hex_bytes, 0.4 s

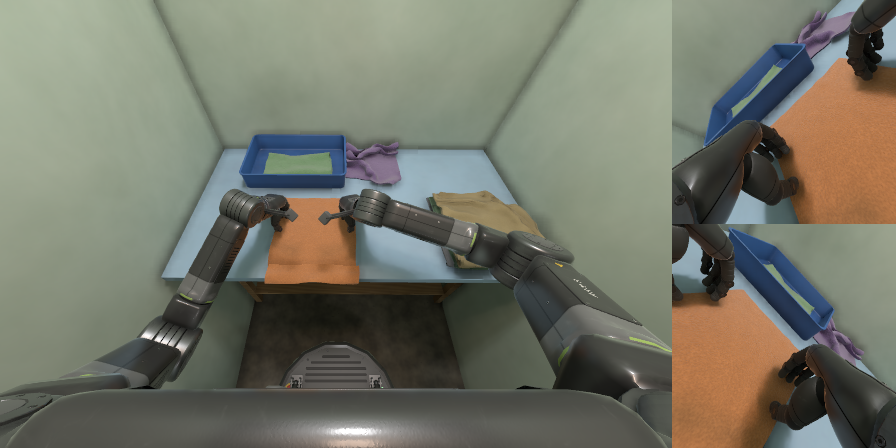R 35 564 422, -1 100 4, -26 -4 97, 36, tips 15 21 124, 21 72 126, 4 73 126, -13 73 122, -28 75 109. L -170 565 426, 1 100 4, -17 4 -98, 36, tips 15 -22 124, 21 -72 125, 4 -73 125, -12 -73 122, -27 -75 109. Base. Head 0 52. Camera 593, 0 80 59, 100 0 0

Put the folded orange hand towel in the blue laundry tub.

8017FB8798008008009DD800800800800800800800800800800800800800800800801812878800800800A03800800800800800800800800800800800800800800800800800800800800
